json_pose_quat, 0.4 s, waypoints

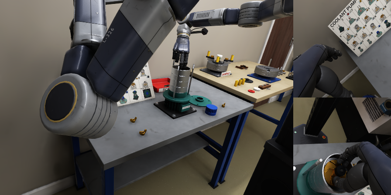R 523 -129 238, 0 0 -100, -84 54 0, 29, tips 15 25 125, 24 69 126, 6 69 125, -10 40 66, -21 39 60. L 383 329 336, 0 0 -100, -100 0 0, 96, tips 15 12 123, 21 -106 124, 4 -106 125, -13 -107 122, -28 -104 102. Base. Camera -221 424 491, 81 -40 -43, -41 -91 8
{"right": {"position": [0.523, -0.129, 0.238], "rotation": [0.001, -0.477, 0.879, 0.000], "gripper": 0.029, "thumb": [0.015, 0.025, 0.125], "index": [0.024, 0.069, 0.126], "middle": [0.006, 0.069, 0.125], "ring": [-0.010, 0.040, 0.066], "little": [-0.021, 0.039, 0.060]}, "left": {"position": [0.383, 0.329, 0.336], "rotation": [0.001, -0.706, 0.708, -0.001], "gripper": 0.096, "thumb": [0.015, 0.012, 0.123], "index": [0.021, -0.106, 0.124], "middle": [0.004, -0.106, 0.125], "ring": [-0.013, -0.107, 0.122], "little": [-0.028, -0.104, 0.102]}, "base": [0.000, 0.000, 0.000]}

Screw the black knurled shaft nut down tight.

{"right": {"position": [0.523, -0.129, 0.239], "rotation": [0.004, -0.462, 0.887, 0.000], "gripper": 0.006, "thumb": [0.015, 0.033, 0.124], "index": [0.024, 0.062, 0.126], "middle": [0.006, 0.063, 0.125]}, "left": {"position": [0.383, 0.330, 0.336], "rotation": [0.003, -0.707, 0.707, 0.000]}}
